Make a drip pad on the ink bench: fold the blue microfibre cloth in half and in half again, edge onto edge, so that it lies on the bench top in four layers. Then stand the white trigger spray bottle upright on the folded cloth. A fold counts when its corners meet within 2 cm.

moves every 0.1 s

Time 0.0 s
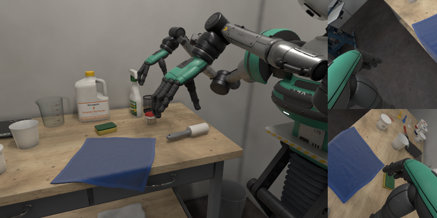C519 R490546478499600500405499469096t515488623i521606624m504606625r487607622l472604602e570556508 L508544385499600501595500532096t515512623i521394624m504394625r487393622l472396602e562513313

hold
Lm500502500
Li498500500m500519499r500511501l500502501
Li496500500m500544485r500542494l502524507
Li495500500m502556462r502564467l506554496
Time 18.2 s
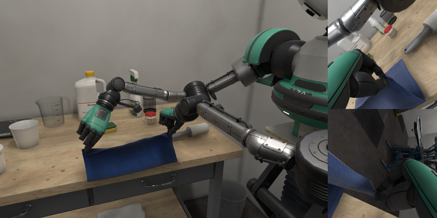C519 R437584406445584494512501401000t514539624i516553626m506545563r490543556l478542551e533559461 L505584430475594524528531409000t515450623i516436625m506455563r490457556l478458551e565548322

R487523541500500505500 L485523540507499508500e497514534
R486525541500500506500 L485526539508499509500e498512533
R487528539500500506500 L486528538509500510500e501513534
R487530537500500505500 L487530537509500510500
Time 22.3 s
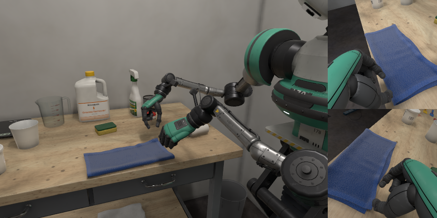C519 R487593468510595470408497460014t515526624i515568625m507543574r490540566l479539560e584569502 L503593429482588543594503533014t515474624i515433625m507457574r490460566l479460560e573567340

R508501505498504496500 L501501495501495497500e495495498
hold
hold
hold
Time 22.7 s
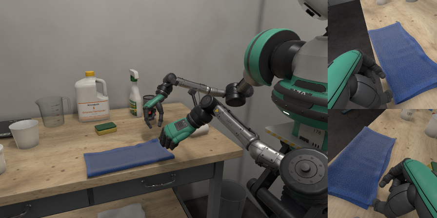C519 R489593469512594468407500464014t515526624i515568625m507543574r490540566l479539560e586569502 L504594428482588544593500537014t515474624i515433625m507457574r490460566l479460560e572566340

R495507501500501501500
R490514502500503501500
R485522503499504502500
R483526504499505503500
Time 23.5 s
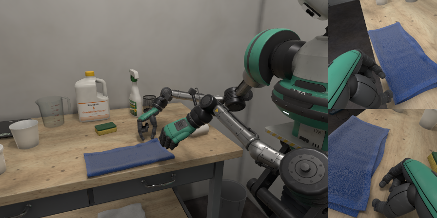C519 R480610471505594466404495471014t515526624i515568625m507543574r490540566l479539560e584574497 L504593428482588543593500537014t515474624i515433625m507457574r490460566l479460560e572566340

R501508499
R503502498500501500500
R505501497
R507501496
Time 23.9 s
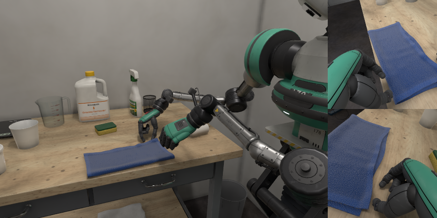C519 R481611470505594466404495472013t515528624i515568625m507543574r490540566l479539560e585574496 L504593428482588544593500537014t515474624i515433625m507457574r490460566l479460560e572566340

R508501496
R509501495t500498501
R508501495
R507501496t500497501
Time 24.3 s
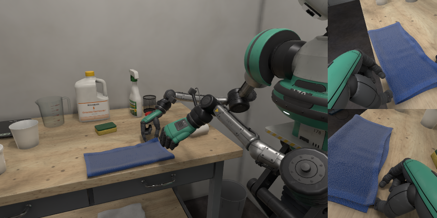C519 R484611469505594466404495472012t515529624i515568625m507543574r490540566l479539560e588575496 L504593428482588544593500537014t515474624i515433625m507457574r490460566l479460560e572566340

Rt500496501
R502501499
Rt500495501
Rt500495501
R501501500500499501500t500495501
R502499499499497505500t500494501
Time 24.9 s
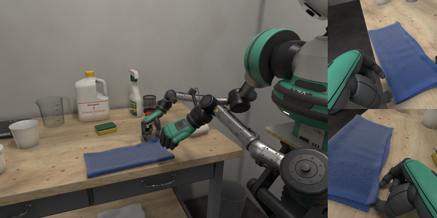C519 R484610468504594466404494472013t515528624i515568625m507543574r490540566l479539560e589575496 L504593428482588544593500537014t515474624i515433625m507457574r490460566l479460560e572566340

R502498499498494510500
R502497499497492514500
R502497499497490515500
R502497498497488514500t499498500
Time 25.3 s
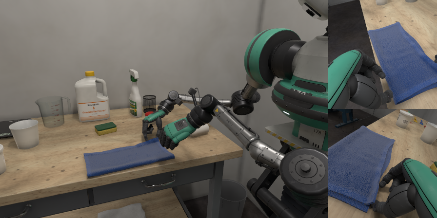C519 R485609468493592463410478463017t516523625i515568625m507543574r490540566l479539560e593577494 L504593428482588544593500537014t515474624i515433625m507457574r490460566l479460560e572566340

R502497498497486513500t499499500
R501498498497484510500t499501500
R501498498497483508500t499502500
R500499498498482506500t500503500
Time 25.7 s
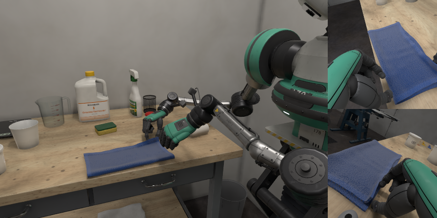C519 R485608467488589457424464446017t515523625i515568625m507543574r490540566l479539560e590578492 L504593428482588544593500537014t515474624i515433625m507457574r490460566l479460560e572566340

R501499498499481505500t500503499
R501499498499481504500
R501499497499481504500
R501499498499482504500
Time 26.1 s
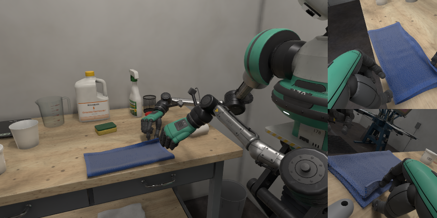C519 R486608466494588453444458429014t515526624i515568625m507543574r490540566l479539560e582576493 L504593428482588543593500537014t515474624i515433625m507457574r490460566l479460560e572566340

R502499498499481504500
R502499498499481504500
R502499498500481504500
R501499499500482504500
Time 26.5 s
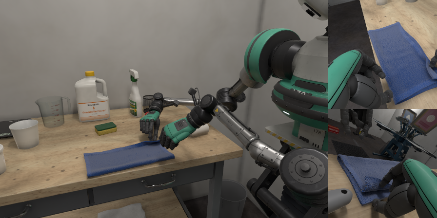C519 R487608465501588452467455417014t515526624i515568625m507543574r490540566l479539560e572573493 L504593428482588543593500537014t515474624i515433625m507457574r490460566l479460560e572566340

R501499499500483504500
R501499499499485503500
R502499499499488502500
R501499500500493501500
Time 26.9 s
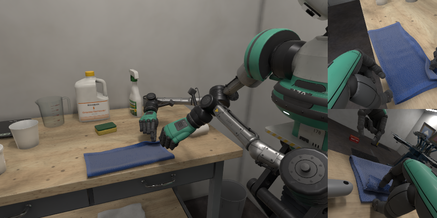C519 R487608464507587452486453413014t515526624i515568625m507543574r490540566l479539560e564570492 L504593428482588543593500537014t515474624i515433625m507457574r490460566l479460560e572566340

hold
hold
hold
R501498497t500494500i500506500
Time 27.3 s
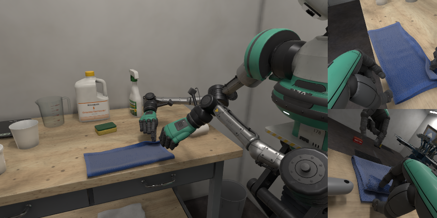C519 R488608465508588452489453412014t515526624i515568625m507543574r490540566l479539560e563570492 L504593428482588544593500537014t515474624i515433625m507457574r490460566l479460560e572566340

R501496495t500488500i500512500
R501496493
R501496493
R501496492
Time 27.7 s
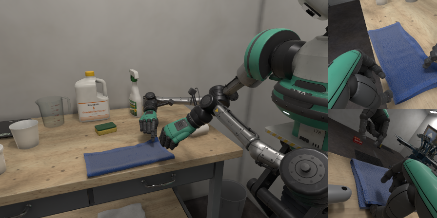C519 R488606462509588453489453412031t515515624i515579626m507544574r490540566l479539560e564570492 L504593428482588544593500537014t515474624i515433625m507457574r490460566l479460560e572566340

R501496492
R501497492
R501497493
R501498495
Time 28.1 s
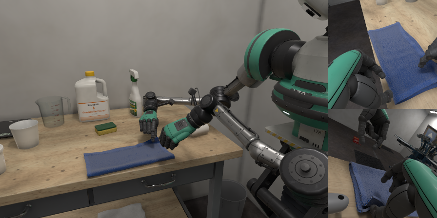C519 R488605459508588453489453412032t515514624i515579625m507544574r490540566l479539560e565571491 L504593428482588544593500537014t515474624i515433625m507457574r490460566l479460560e572566340

hold
hold
hold
R499499503
R498499506
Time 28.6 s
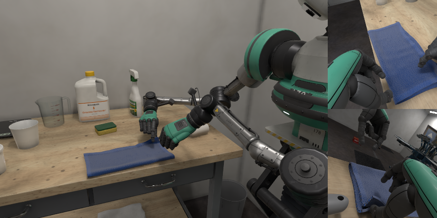C519 R488605459508588452489453412032t515514624i515579625m507544574r490540566l479539560e565571491 L504593428482588544593500537014t515474624i515433625m507457574r490460566l479460560e572566340

R498497507
R498496506
R499495503
R500496499
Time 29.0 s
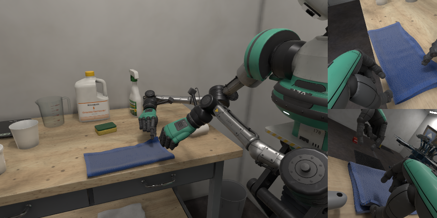C519 R487603461508588452489453412032t515514624i515579625m507544574r490540566l479539560e564570492 L504593428482588544593500537014t515474624i515433625m507457574r490460566l479460560e572566340

R501497496
R502498495
hold
hold
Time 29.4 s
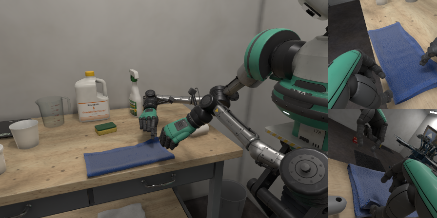C519 R488603460508588452489453412032t515514624i515579625m507544574r490540566l479539560e565571492 L504593428482588544593500537014t515474624i515433625m507457574r490460566l479460560e572566340

hold
R500501500t500506500i500495500
R500502501
R501502502i500495500
R501502502t500504500i500495500
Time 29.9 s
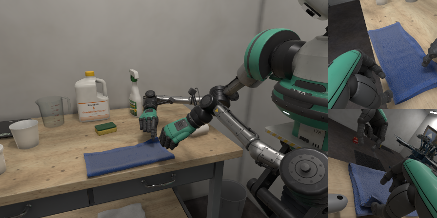C519 R488604460508588452489453412024t515520624i515574626m507544574r490540566l479539560e564571492 L504593428482588544593500537014t515474624i515433625m507457574r490460566l479460560e572566340

R501502502t500503500i500495500
R501502502t500503500i500495500
R501502502t500503500i500495500
R500502502t500504500i500494500
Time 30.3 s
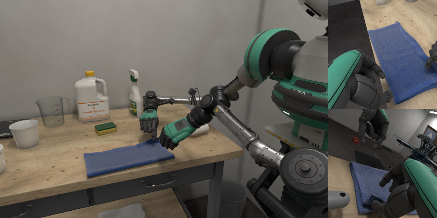C519 R488605461508588452489453412017t515523624i515568626m507543574r490540566l479539560e565571492 L504593428482588544593500537014t515474624i515433625m507457574r490460566l479460560e572566340

R500502503i500494500
R500502503t500504500i500494500
R501501503t500504500i500494500
R501501503t500504500i501494500
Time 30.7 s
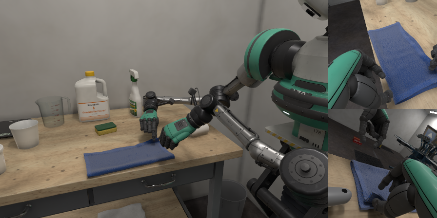C519 R488605462508588452489453412009t515528624i515561626m507544574r490540566l479539560e564571492 L504593428482588544593500537014t515474624i515433625m507457574r490460566l479460560e572566340

R501501503t500504500i501494500
R500502503t500504500i501494500
R500501503t499504500i500494500
R501501502t500504500i501494499
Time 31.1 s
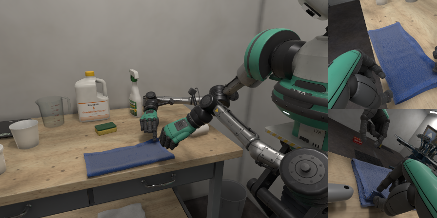C519 R488606464508588452489453412001t515532624i516554626m507544574r490540566l479539560e564570492 L504593428482588544593500537014t515474624i515433625m507457574r490460566l479460560e572566340

R501501502t500504500i501493499
Rt500505500i501494498
R500500501t500505500
Rt500506500
Rt500507499
